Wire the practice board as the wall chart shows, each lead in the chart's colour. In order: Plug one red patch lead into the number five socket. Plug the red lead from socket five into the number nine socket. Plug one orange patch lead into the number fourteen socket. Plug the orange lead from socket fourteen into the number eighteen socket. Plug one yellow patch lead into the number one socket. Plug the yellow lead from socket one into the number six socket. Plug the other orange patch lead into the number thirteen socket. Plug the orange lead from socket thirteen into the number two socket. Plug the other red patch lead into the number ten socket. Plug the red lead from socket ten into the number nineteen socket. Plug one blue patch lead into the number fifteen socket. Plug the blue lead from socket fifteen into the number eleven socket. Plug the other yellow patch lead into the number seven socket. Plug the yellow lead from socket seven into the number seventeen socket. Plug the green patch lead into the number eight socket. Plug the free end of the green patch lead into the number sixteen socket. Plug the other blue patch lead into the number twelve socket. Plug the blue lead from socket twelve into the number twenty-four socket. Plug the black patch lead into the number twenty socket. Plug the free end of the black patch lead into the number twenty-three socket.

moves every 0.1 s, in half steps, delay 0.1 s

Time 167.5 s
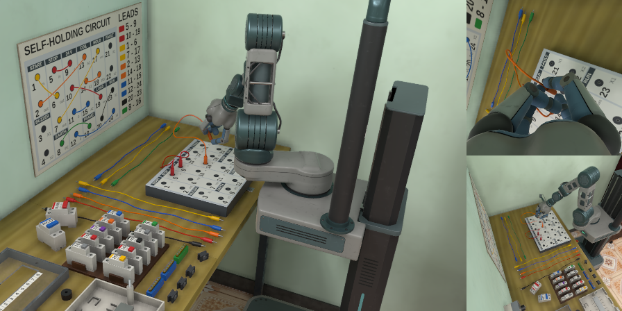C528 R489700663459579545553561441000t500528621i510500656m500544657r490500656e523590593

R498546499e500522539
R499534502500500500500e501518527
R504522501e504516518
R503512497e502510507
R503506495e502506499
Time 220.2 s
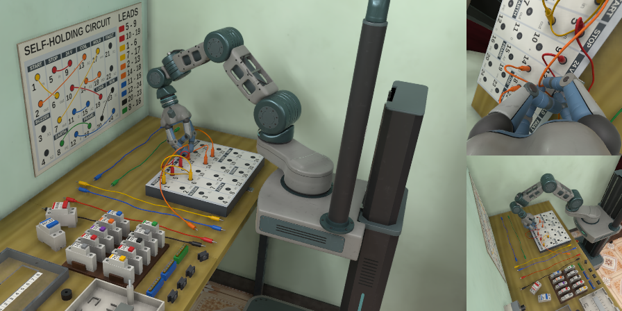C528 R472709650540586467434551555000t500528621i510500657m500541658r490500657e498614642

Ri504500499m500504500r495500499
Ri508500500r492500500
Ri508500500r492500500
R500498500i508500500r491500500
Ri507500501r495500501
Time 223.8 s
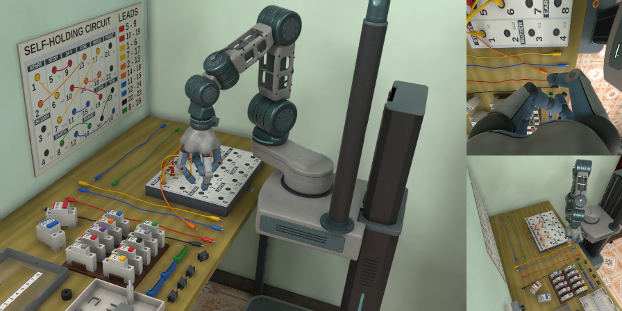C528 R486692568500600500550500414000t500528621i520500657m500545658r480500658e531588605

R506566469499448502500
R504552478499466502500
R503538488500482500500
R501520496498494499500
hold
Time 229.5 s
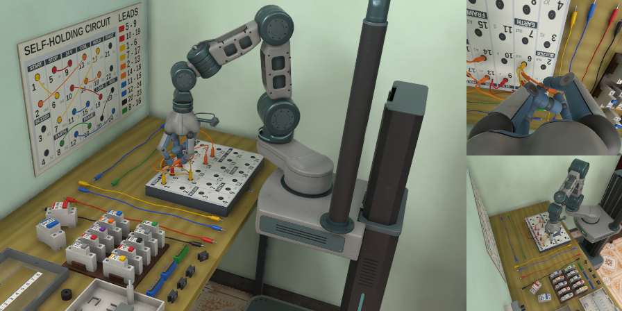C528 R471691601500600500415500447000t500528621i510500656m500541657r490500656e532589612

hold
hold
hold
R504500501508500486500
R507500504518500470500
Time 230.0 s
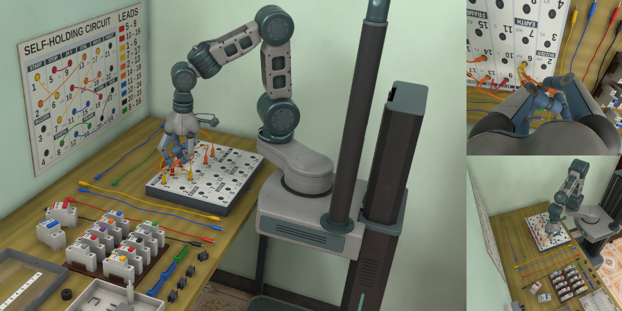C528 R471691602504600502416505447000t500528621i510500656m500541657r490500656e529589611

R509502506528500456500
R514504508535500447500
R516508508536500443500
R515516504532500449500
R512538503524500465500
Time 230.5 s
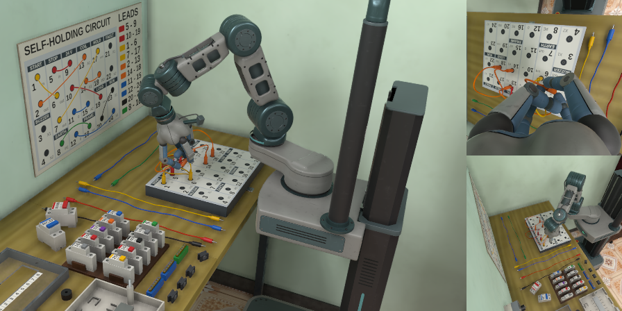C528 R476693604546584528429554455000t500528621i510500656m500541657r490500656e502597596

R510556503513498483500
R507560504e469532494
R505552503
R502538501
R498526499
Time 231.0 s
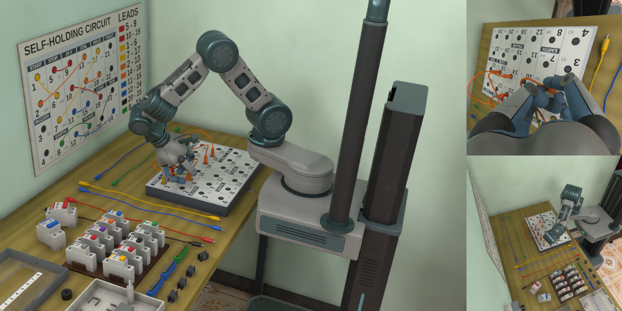C528 R478706605552579533434562458000t500528621i510500656m500541657r490500656e493605592

R496516499
R496508499
R495504497
R493504496
R493504496
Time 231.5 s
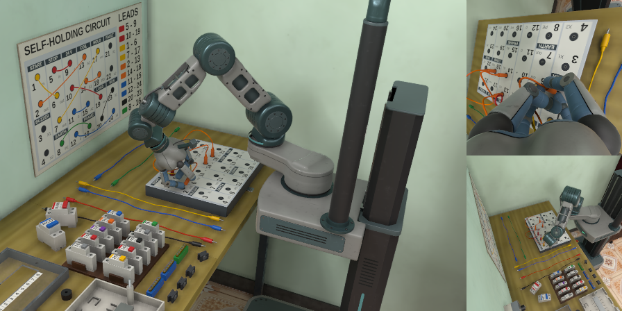C528 R476708604552579533433561458000t500528621i510500656m500541657r490500656e491606592

R493504496501500498500
R491502494503500497500
R489498493506500493500
R486498492507498487500m500501500
R482498489508498486500
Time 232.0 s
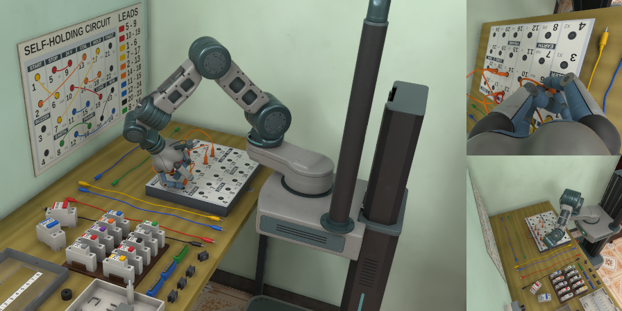C528 R474708603556575535437566460000t500528621i510500656m500540657r490500656e486609588

R483498487507500487500
R485498488
R487500493499500502500
R491500496493498513500
R496500499485498525500
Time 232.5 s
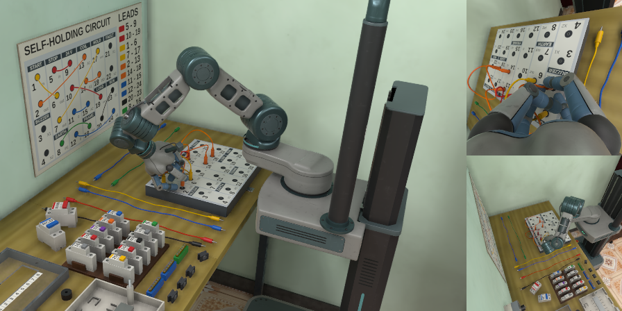C528 R471707601557573536438568461000t500528621i510500657m500541657r491500656e483612584

R503500503478500536500
R505502503476502535500
R504506501478502529500
R502510501487500517500
R504514501494500507500
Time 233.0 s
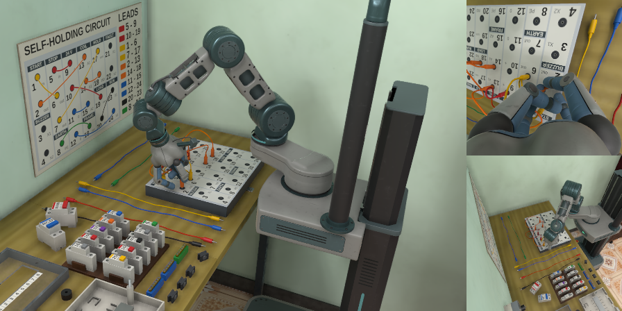C528 R471708601536590523424543452000t500528621i510500656m500541657r491500656e499601597

R500518500
R498520499
hold
hold
R494518500
R493516502
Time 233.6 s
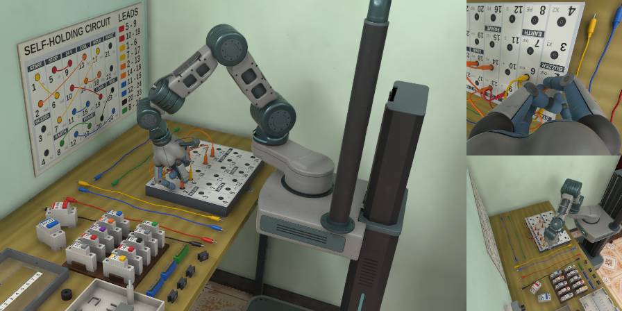C528 R471709601536591522423542452000t500528621i510500656m500541657r491500655e499601598

R495518503
R499522504
hold
hold
R496516499
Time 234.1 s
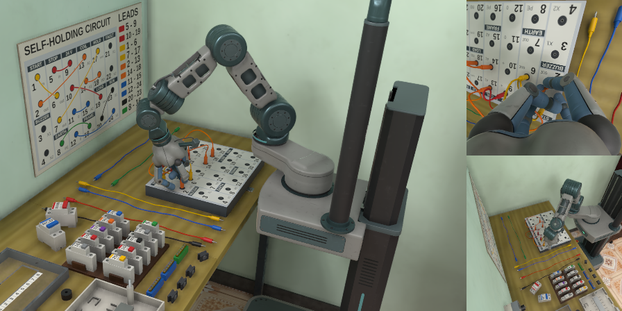C528 R471710602536591522423542452000t500528621i510500656m500541657r491500655e498602598

hold
hold
hold
R494504498e503506503
R494496498
R494494498
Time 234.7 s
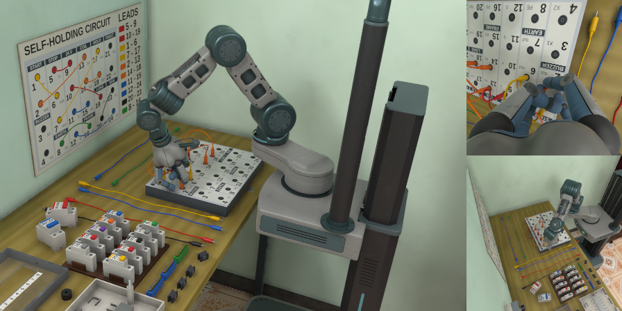C528 R471710602536591522424542452000t500528621i510500656m500541657r491500656e499602599

hold
hold
Ri508500500m500504500r492500500
hold
Ri508500500r492500500
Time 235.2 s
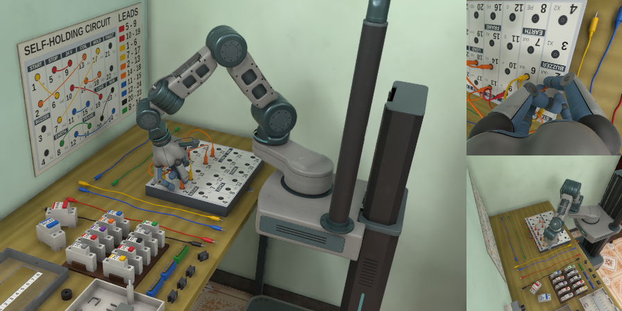C528 R471709601536591522424542451000t500528621i514500656m500544657r487500656e499602598

Ri508500499r492500499
Ri505500500r494500501
Ri502500501r496500502
Rr499500502
hold
hold
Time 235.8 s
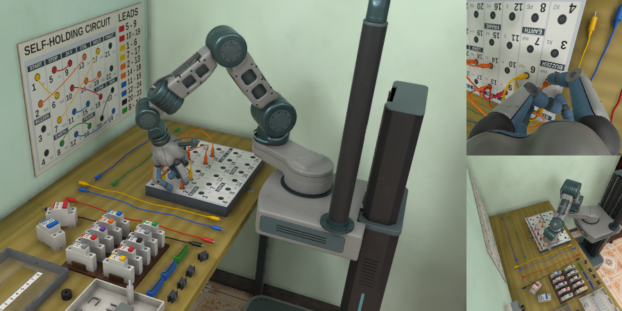C528 R471709601536591522424542451000t500528621i521500657m500545657r480500657e499602598

R502482501497500505500
R502460501492498514500
R506430500486494523500
R509410496480484528500
R515412483476466527500
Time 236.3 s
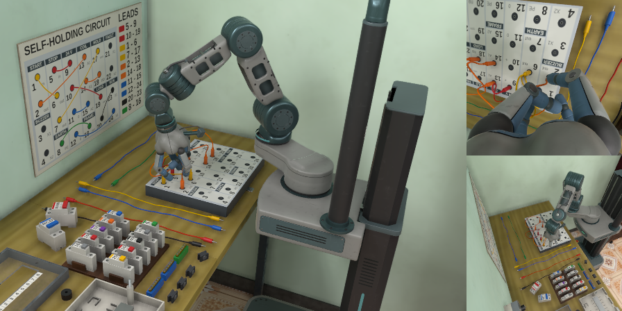C528 R471696601520597515421525444000t500528621i520500657m500545657r480500657e516593605

R522430471477450525500
R529458452478438519500
R533478436482432512500
R536492427486428507500
R539498421491424504500
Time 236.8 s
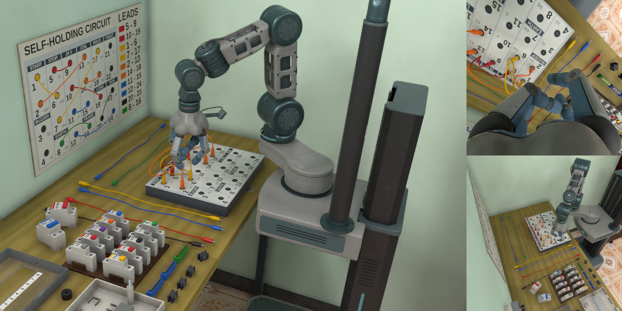C528 R478685587500600502463502407000t500528621i520500657m500545657r480500657e538589612

R542500418496424501500
R540500418499424502500
R540502418499424504500
R540502420499424504500
R538510425498424501500
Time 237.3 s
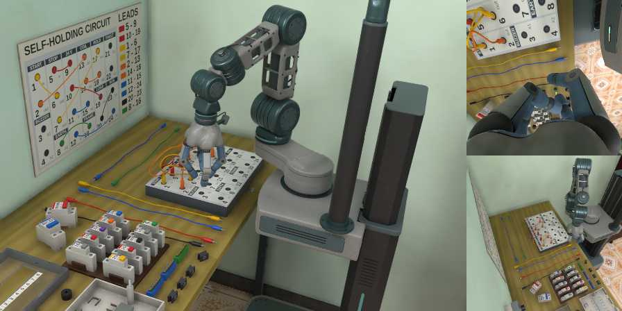C528 R489685565497600499533500406000t500528621i520500657m500545657r480500657e538588611

R535522429498424501500
R531542438497424503500
R526558447495426503500
R521570458495434503500
R517570467495446503500
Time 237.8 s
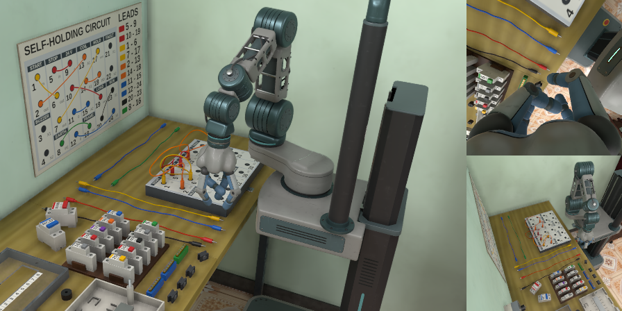C528 R497697549496600494585500447000t500528621i520500657m500545657r480500657e530589601

R511558480496464501500
R504540491498480501500e489510472
R501522496
hold
hold
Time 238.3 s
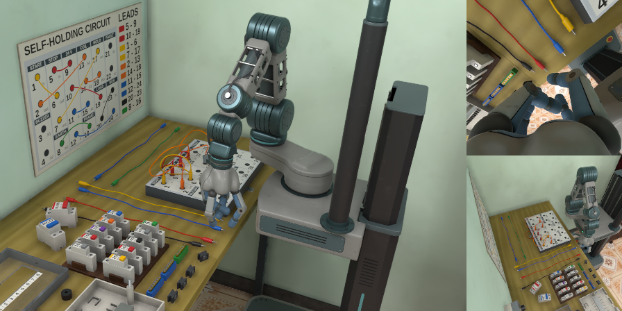C528 R499707546497600492593500464000t500528621i520500657m500545657r480500657e527590594

hold
hold
hold
hold
R488510507497502505500
R476520514493506511500
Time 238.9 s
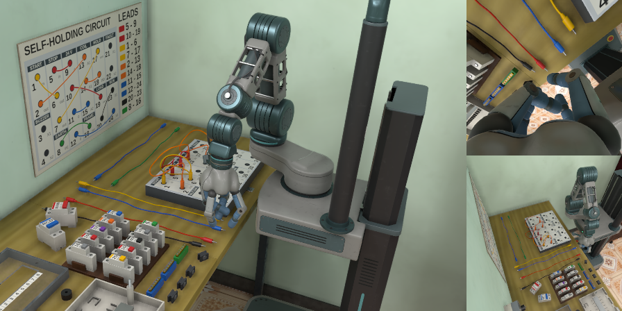C528 R498707546496600492593501464000t500528621i520500657m500545657r480500657e527590594

R466532520492510514500e502510499
R463538521493510517500e502516492
R473540516494506513500e497516487
R486538507498502508500
R495534503
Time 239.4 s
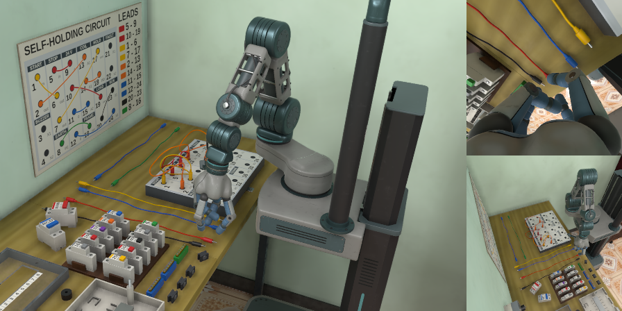C528 R490716550484598487590509457000t500528621i520500657m500545657r480500657e526594591

R499530502
R500524500
R500518500
R500512500
R500508500
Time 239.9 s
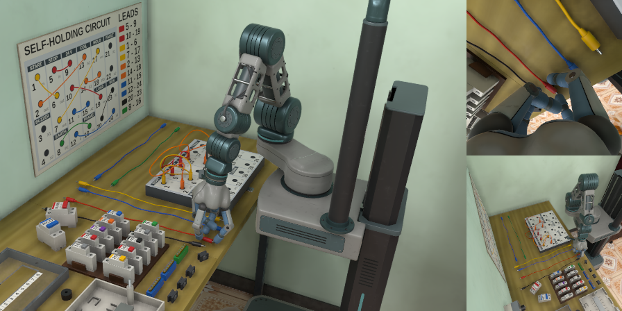C528 R490723550483598487590510457000t500528621i520500657m500545657r480500657e522597587

Rm500499501
hold
hold
Ri488500497m500498501r512500497
Rm500493500
Ri488500497m500490500r512500497
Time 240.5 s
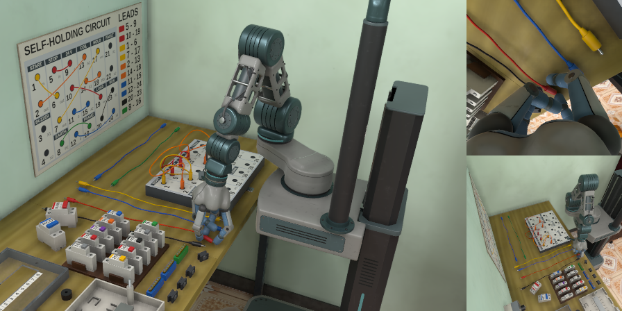C528 R490723550484598487590509457000t500528621i513500656m500543658r488500656e522597587

Ri488500496m500488499r511500496
Ri487500495m500488498r513500494
Ri486500494m500487497r514500494
Rm500486496r514500493
Rm500487496
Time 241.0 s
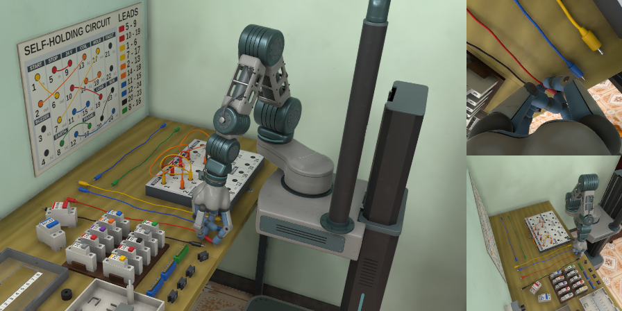C528 R490723550484598487590509457000t500528621i510500657m500542659r490500657e522597587

Rm500488496
Rm500489496
hold
hold
R501486502502502499500
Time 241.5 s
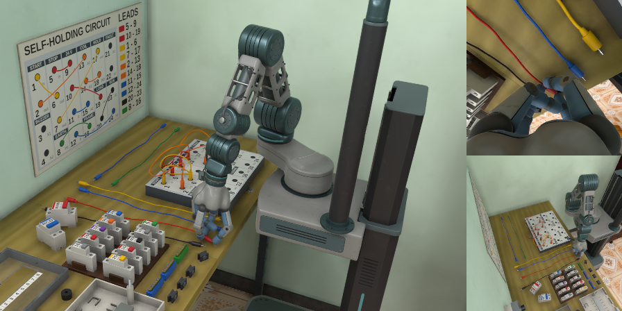C528 R490723550484598487590509457000t500528621i510500657m500542658r490500657e522597587

R500464506503506495500
R501432513507514489500m500503501
R504406524510520484500m500513504
R507392535511528482500m500517504
R509388544511534482500m500510502
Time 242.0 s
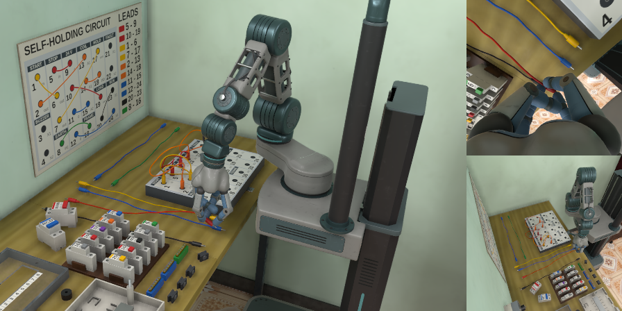C528 R491704555492600495583503445000t500528621i510500657m500544658r490500657e530590600

R513404559508536486500m500500499
R519426577505536489500m500494499
R526456598504536493500
R528480613503536497500
R528496621501536498500
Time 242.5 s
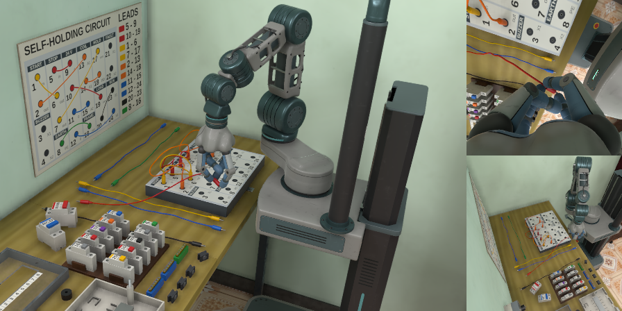C528 R497688577499600499561500421000t500528621i510500657m500542658r490500657e547588617

R523500622501536498500
R504500619502536499500
R480500615502536499500
R456500610502536499500
R440502608502536501500
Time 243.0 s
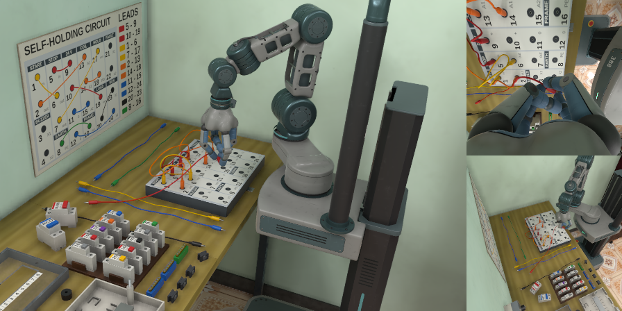C528 R495688608500600499532499405000t500528621i510500657m500542658r490500657e557588620

R436508601502534501500
R441514588502530501500
R456518563502522501500
R473518538501514502500
R488510515501508502500
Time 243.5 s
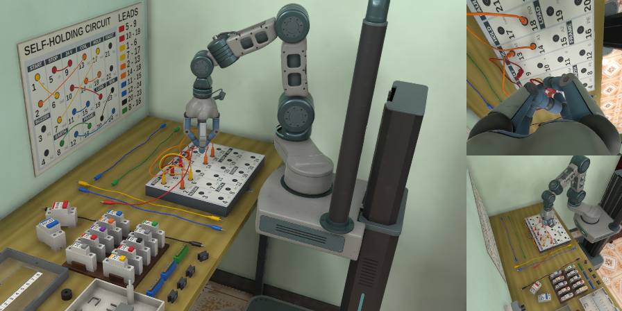C528 R483691628501600499509499400000t500528621i510500657m500542658r490500657e544589621

hold
R498500499502500501500
hold
hold
R499500502518500503500
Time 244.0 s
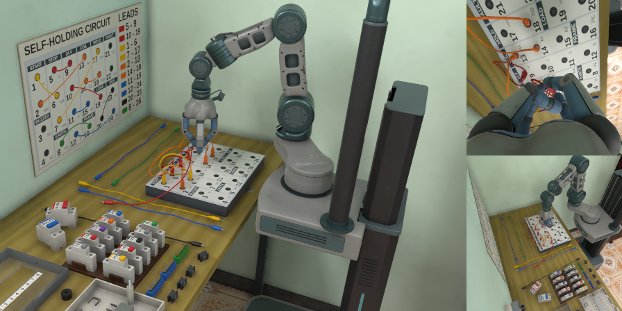C528 R482691629500600500508500400000t500528621i510500657m500542658r490500657e544589621

R498500508536500503500
R497502510553500504500
R498504514563500504500
R498506516567500503500
R498512516563500504500
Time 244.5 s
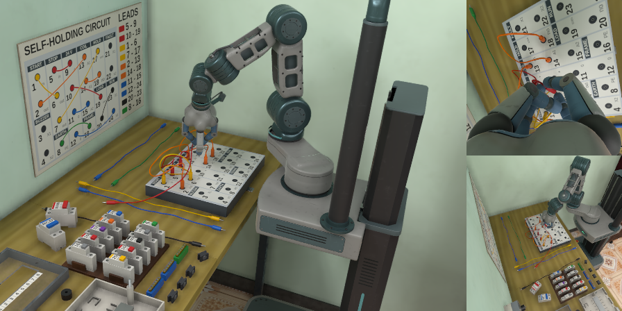C528 R482692633497590544507544410000t500528621i510500657m500542658r490500657e537589613

R496534514543500503500
R499554510522500502500
R500558508
R501550504
R502538501
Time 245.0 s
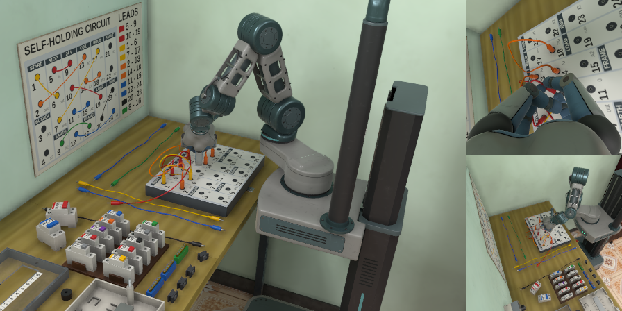C528 R481704636496579562506562422000t500528621i510500657m500542658r490500657e520594602

R501528498
R499516496
R499508496
R502504494
R500504492
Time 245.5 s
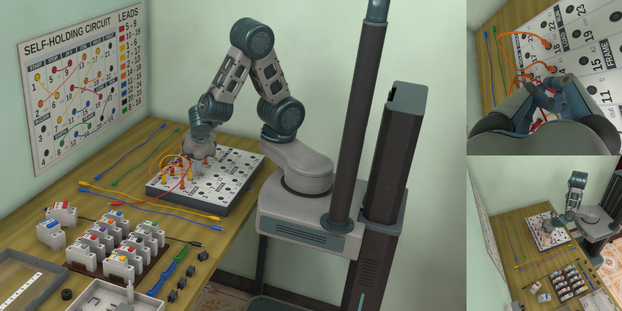C528 R482708636496579561506562421000t500528621i510500657m500542658r490500657e516596600

R501504490
R500502492
R500498492504500501500e521520497
R501496490510500501500e516524488
R504496485514500502500e498520470
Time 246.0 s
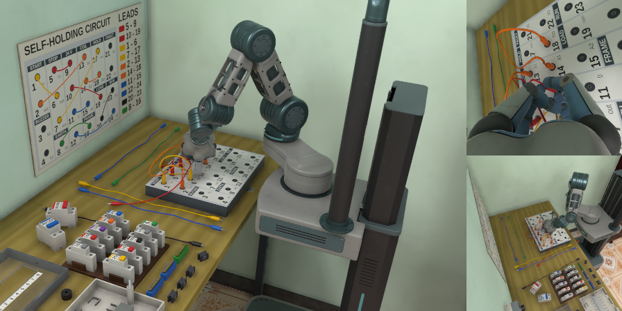C528 R482708634495577564505564424000t500528621i510500657m500542658r490500657e518599598

R499498481516500500500
R499500481515500500500
R503498482
R502500484496500501500
R501500488484500498500
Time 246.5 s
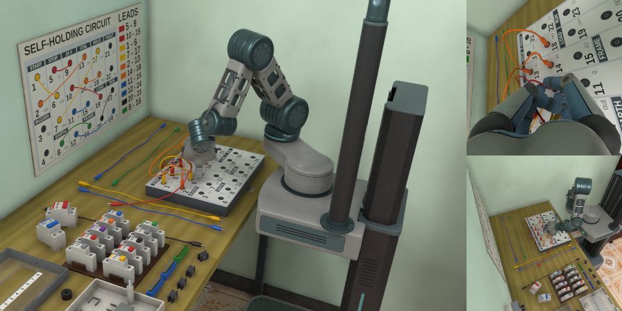C528 R482707629495571570505570429000t500528621i510500657m500542658r491500656e516601591

R501502496470500496500
R499502502459500497500
R500504506457500497500
R501506504465500499500
R498512501480500499500
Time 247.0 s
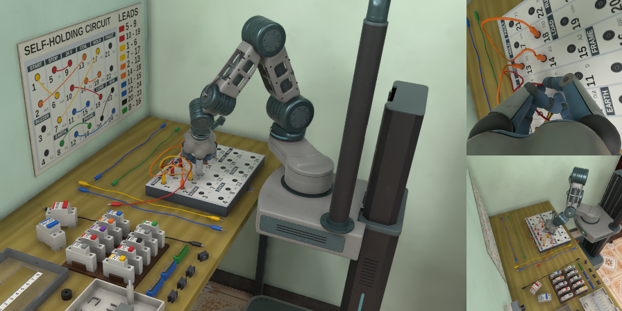C528 R482708628497589546506546411000t500528621i510500657m500542658r491500656e526594607

R498516501
R500518500
R500516500
hold
R499512502498498499500
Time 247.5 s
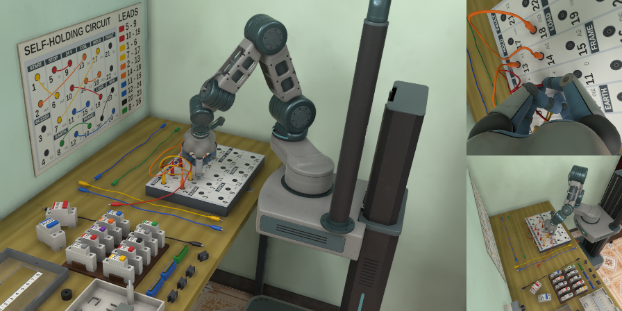C528 R482710628497590543506543410000t500528621i509500656m500542658r492500656e526595608

hold
R499512502498500499500
hold
R499510502
R499504502
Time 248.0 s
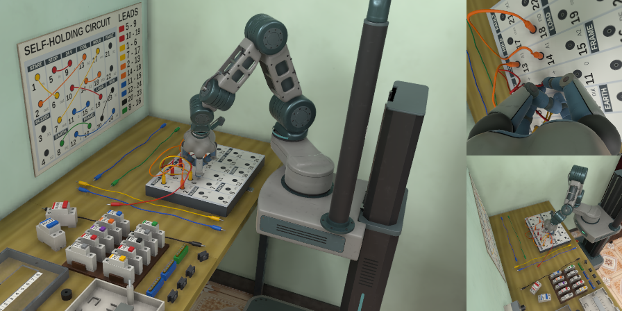C528 R482710628497591542507542410000t500528621i509500656m500542658r492500656e526595608

R499496502
R499496502
hold
hold
Ri508500500m500504500r492500500
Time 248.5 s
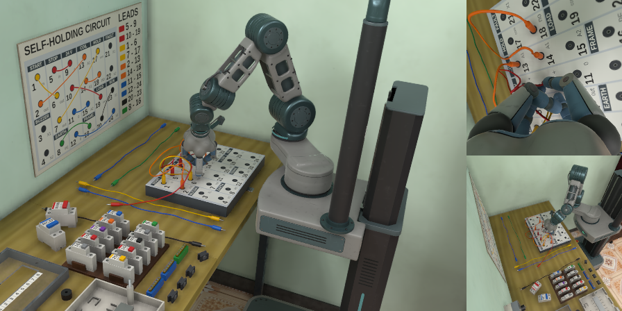C528 R482709628497591542507542409000t500528621i510500657m500542658r491500656e527594608

hold
Ri508500500r492500500
Ri508500500r491500500
Rr494500501
Ri503500501
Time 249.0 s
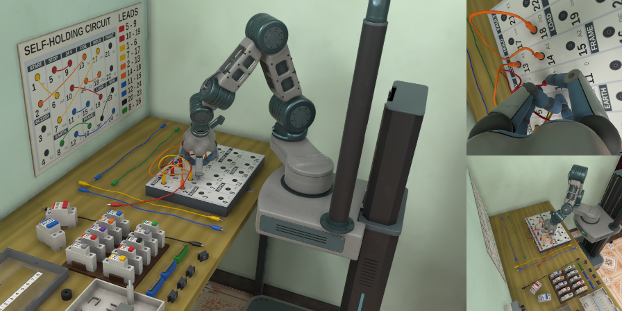C528 R482709628497591542507542410000t500528621i520500657m500545658r481500656e527594608

Ri500500501r499500502
hold
hold
hold
R499480502494500500500
R499458502486500498500
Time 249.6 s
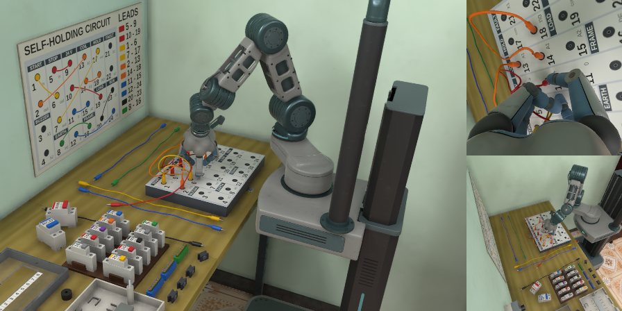C528 R482709628497591541507542409000t500528621i520500658m500545658r480500658e528593609

R496430501473506499500
R488412497463514498500
R470412488458530501500
R450428476460544502500
R426456460468556504500
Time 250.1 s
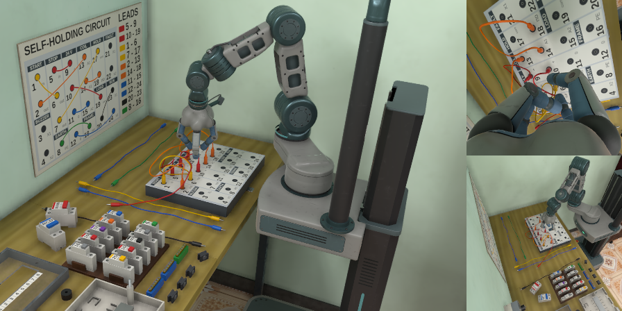C528 R478689626500599514492514401000t500528621i520500658m500545658r480500658e540590618

R407482444478564505500
R398496434487570503500
R393500428493570502500
R391500428498570501500e403528468
R391502428500572500500e403534462
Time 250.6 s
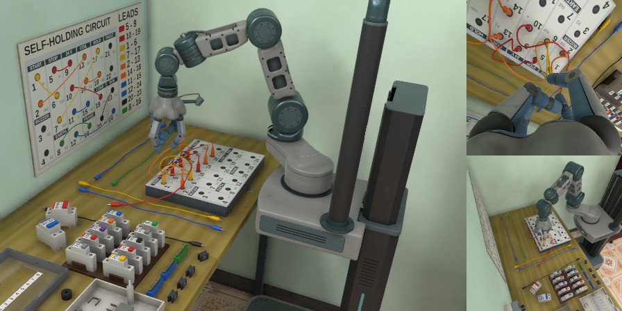C528 R453685609501600500437500422000t500528621i520500658m500545658r480500658e517595614

R393506428500570500500e402536457
R396512431501568502500e405540454
R405530436501562502500e411542454
R417552445499554502500
R433574455499540502500
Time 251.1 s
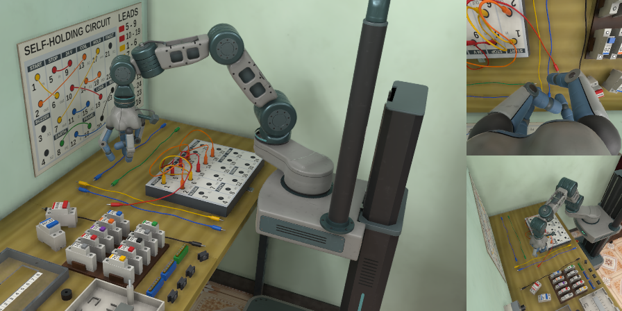C528 R426690591501600500404501472000t500528621i520500658m500545658r480500658e491606602

R450586468499528502500
R472572482499516502500
R486550492
R494524498499502504500
hold
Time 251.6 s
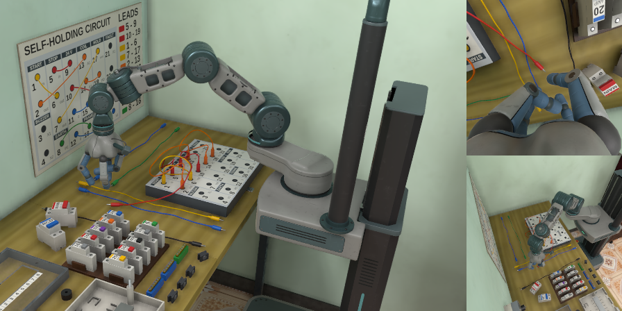C528 R416707585501600500400501491000t500528621i520500658m500545658r480500658e481615597

R502500501
hold
hold
hold
R510512501501500496500
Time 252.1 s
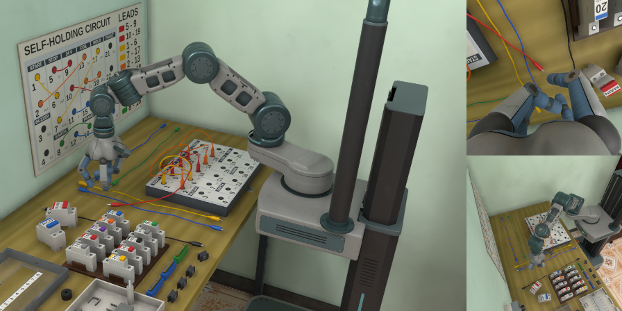C528 R416707585500600499400500491000t500528621i520500658m500545658r480500658e482614598

R522526504502500492500
R534538505503500490500
R538542506501500490500
R536538505500500492500
R528532503500500492500
